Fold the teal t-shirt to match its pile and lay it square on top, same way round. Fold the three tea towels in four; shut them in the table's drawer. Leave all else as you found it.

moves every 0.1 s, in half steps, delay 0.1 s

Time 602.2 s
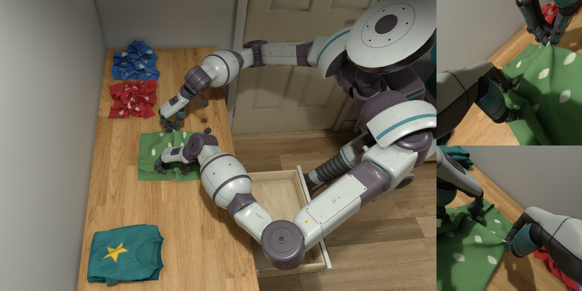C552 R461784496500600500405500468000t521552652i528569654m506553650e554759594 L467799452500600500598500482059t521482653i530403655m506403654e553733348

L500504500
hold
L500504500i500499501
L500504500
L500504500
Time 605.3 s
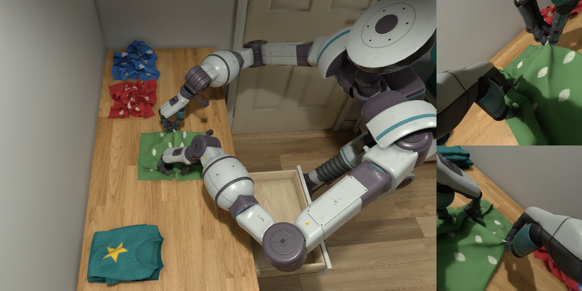C552 R461784496500600500405500468000t521552652i528569654m506553650e554759594 L467800453496600501598504482037t521475654i529419655m506417654e554735347

Lt500493500i500505500m500505500
L500508497m500505500
Lt500495500i500504500m500505500
Lt500493500i500505500m500505500
Lt500493500i500505500m500505500
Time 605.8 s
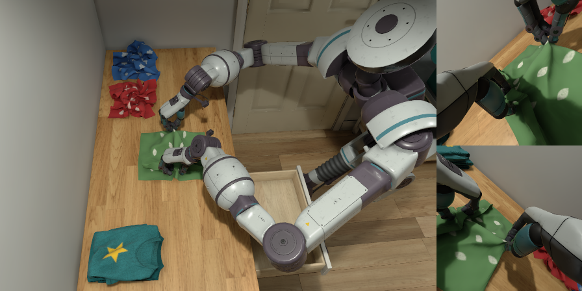C552 R462783496500600500405500468000t521552652i528569654m506553650e554759594 L467800453496600501598504482023t521468654i529425655m506425654e554735347

Lt500493500i500505500m500505500
L498510499t500493500i500506500m500505500
Lt501493500i500506500m500505500
L498508499t501492500i500506500m500505500
Lt501492499i500507499m500505500
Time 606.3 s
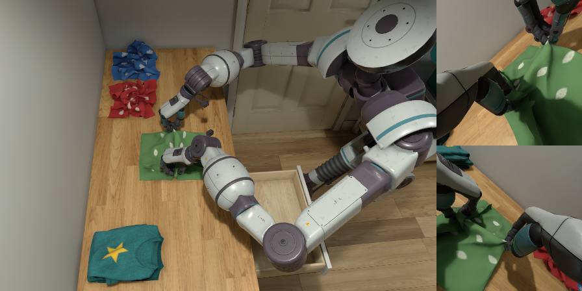C552 R462783496500600500405500468000t521552652i528569654m506553650e554759594 L467800453495600501598505482009t521461654i529432655m506432655e554735347

Lt501491499m500505500
Lt500491499m500505500
Lt501491498i500505498m500502499
Lt502477492i499515494m501507496
Lt504464486i499524490m501512494
